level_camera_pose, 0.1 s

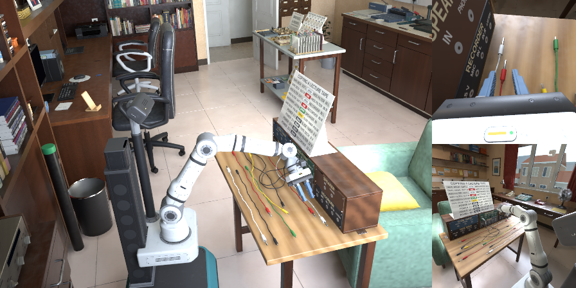R 341 1041 1412, 32 73 -60, -89 1 -46, 32. Camera 1862, -3 47 88, 100 7 0
R585760603532573440411501454032

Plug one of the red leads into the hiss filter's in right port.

R587765602531573439411501455027
